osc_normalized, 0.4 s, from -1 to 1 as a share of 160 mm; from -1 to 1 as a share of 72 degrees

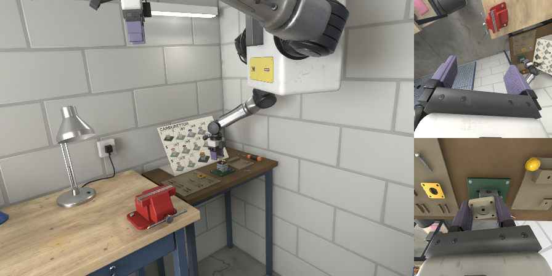R 127 -643 83, 0 0 -100, -74 -67 0, 46. L 448 -30 691, 0 0 -100, 0 -100 0, 94. Base. Camera 385 841 618, -13 -95 -27, -99 16 -6

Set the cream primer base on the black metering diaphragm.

[-0.100, 0.050, -0.046, -0.002, 0.000, -0.111, 0.19, 0.000, 0.000, 0.000, 0.000, 0.000, 0.000, -1.00, 0.000, 0.000, 0.000]
